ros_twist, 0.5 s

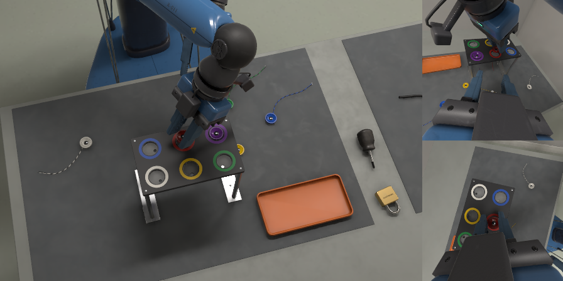R 645 -90 218, 18 -48 -86, -94 -35 0, 27. L 532 -18 230, 75 -42 -51, -48 -88 0, 44. Camera 1042 -199 1128, -37 16 -91, 33 94 3

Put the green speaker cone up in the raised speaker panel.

right_twist: {linear: {x: -0.001, y: 0.000, z: -0.015}, angular: {x: -0.01, y: 0.00, z: -0.11}}
right_gripper: {position: 0.000}
left_twist: {linear: {x: -0.010, y: 0.009, z: 0.002}, angular: {x: 0.00, y: 0.00, z: -0.03}}
left_gripper: {position: 0.044}
